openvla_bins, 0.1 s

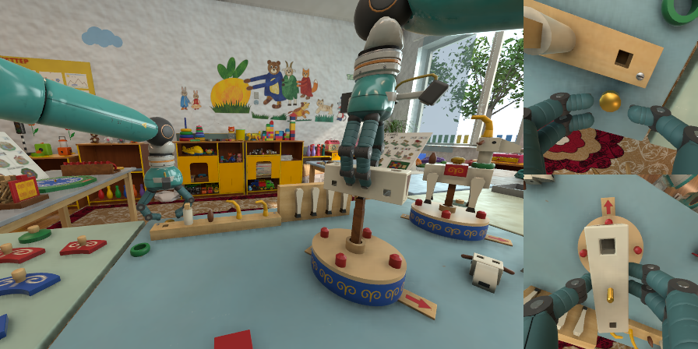R 169 1 308, 0 98 21, -73 14 -67, 31, tips 0 -25 145, 12 24 146, -12 24 146. L -259 121 516, 1 98 21, -88 10 -46, 34, tips 0 26 129, 12 -25 131, -12 -25 131. Base. Head 6 12. Camera 249, 0 -98 -21

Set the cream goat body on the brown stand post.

128 129 128 128 127 130 34 128 128 128 128 128 128 128 128 128 128 128 128 128 128 128 69 128 128 128 128 128 128 128 128 128 128 128 128 128 128
